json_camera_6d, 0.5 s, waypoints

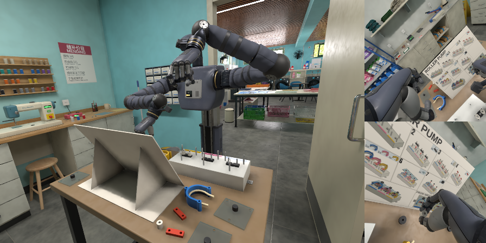R -168 114 784, 7 97 25, -78 20 -59, 10, tips 15 34 124, 24 57 126, 6 59 125, -10 43 56, -22 42 51. L 0 -120 600, 7 97 25, 69 -23 69, 29, tips 16 -16 107, 16 -77 108, 6 -44 74, -10 -40 66, -21 -39 59. Base. Camera 415, -7 -97 -25
{"right": {"position": [-0.168, 0.114, 0.784], "rotation": [0.616, 0.153, -0.772, -0.784, 0.204, -0.586], "gripper": 0.010, "thumb": [0.015, 0.034, 0.124], "index": [0.024, 0.057, 0.126], "middle": [0.006, 0.059, 0.125], "ring": [-0.010, 0.043, 0.056], "little": [-0.022, 0.042, 0.051]}, "left": {"position": [0.000, -0.120, 0.600], "rotation": [-0.720, -0.128, 0.682, 0.691, -0.225, 0.687], "gripper": 0.029, "thumb": [0.016, -0.016, 0.107], "index": [0.016, -0.077, 0.108], "middle": [0.006, -0.044, 0.074], "ring": [-0.010, -0.040, 0.066], "little": [-0.021, -0.039, 0.059]}, "base": [0.000, 0.000, 0.000]}

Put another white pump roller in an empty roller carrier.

{"right": {"position": [-0.169, 0.114, 0.784], "rotation": [0.616, 0.153, -0.773, -0.785, 0.204, -0.585], "gripper": 0.000, "thumb": [0.017, 0.046, 0.121], "index": [0.023, 0.050, 0.124], "middle": [0.006, 0.054, 0.123], "ring": [-0.011, 0.043, 0.056], "little": [-0.022, 0.042, 0.051]}, "left": {"position": [0.000, -0.121, 0.601], "rotation": [-0.720, -0.128, 0.682, 0.690, -0.225, 0.688], "gripper": 0.029, "thumb": [0.017, -0.016, 0.107], "index": [0.016, -0.077, 0.107], "middle": [0.006, -0.044, 0.074], "ring": [-0.010, -0.041, 0.065], "little": [-0.021, -0.039, 0.059]}, "base": [0.000, 0.000, 0.225]}
